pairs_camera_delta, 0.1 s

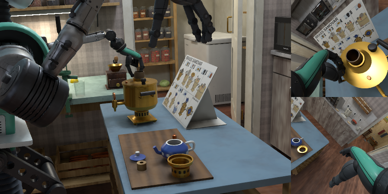R 69 -123 746, 6 96 26, 90 -16 39, 96, tips 15 -12 123, 21 106 124, 4 106 125, -13 107 122, -28 104 102. L -50 -111 1688, 5 96 27, -95 13 -28, 15, tips 18 -32 124, 24 -62 125, 6 -62 125, -10 -43 56, -22 -42 51. Base. Camera 546, -5 -96 -26

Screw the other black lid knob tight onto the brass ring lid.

R: position x=+0 y=+0 z=+0 | L: position x=+1 y=+3 z=+0 rotation rx=+0.0 ry=+3.8 rz=+1.5 grip=-15 thumb thumb_x=-3 thumb_y=-21 thumb_z=-8 index index_x=-3 index_y=+12 index_z=-4 middle middle_x=-1 middle_y=+10 middle_z=-4 ring ring_x=+0 ring_y=+0 ring_z=+0 little little_x=+0 little_y=+0 little_z=+0 | base forward=+0 left=+0 turn_left=+0.0
